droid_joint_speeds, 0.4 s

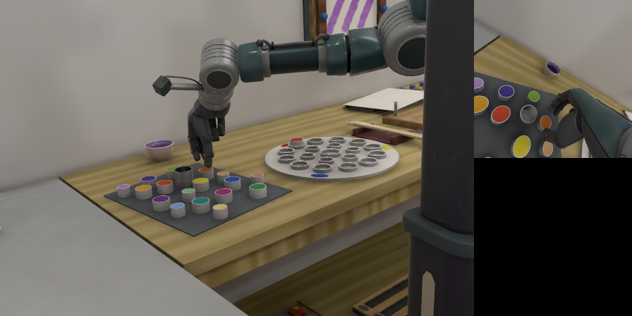R joints 26 5 -64 81 -9 -74 71, 489 101 48, 0 1 -100, 100 -8 0, 33, tips 15 23 125, 23 71 126, 6 71 125, -10 40 66, -21 39 59. Torso joints 871. Base. Camera -470 439 372, 87 -37 -31, -41 -91 -7

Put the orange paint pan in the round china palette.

[0.00, 0.00, 0.00, -0.03, 0.00, 0.02, 0.01, 0.65, 0.000, 0.000, 0.000, 0.000, 0.000, 0.000, 0.000, 0.000, 0.000, 0.000, 0.000, 0.000, 0.000, 0.000, 0.000, 0.000, 0.000, 0.000, 0.000]
